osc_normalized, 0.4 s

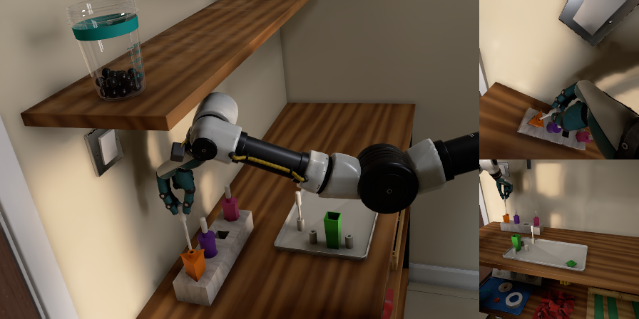R 726 -142 225, 0 6 -100, 97 -24 -1, 6, tips 16 36 124, 24 58 126, 6 56 124, -10 41 64, -22 40 57. Base. Camera 330 637 758, 28 -84 -46, -96 -25 -14

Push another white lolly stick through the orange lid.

[0.001, -0.011, -0.085, 0.035, -0.003, -0.001, 1.00, 0.000, 0.000, 0.000, 0.000, 0.000, 0.000, 0.000, 0.000, 0.000, 0.000, 0.000, 0.000, 0.000, 0.000, 0.000, 0.000, 0.000, 0.000]
